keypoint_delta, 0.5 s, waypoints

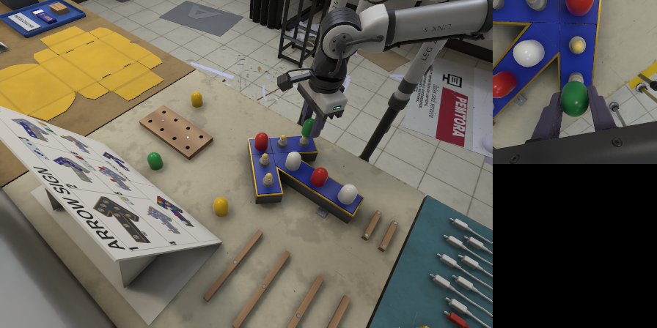R 168 446 450, 0 100 0, -36 0 93, 33. Base. Camera 548, 3 80 60, 100 -4 0

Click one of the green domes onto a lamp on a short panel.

R497509501496500511504500490 B500500500
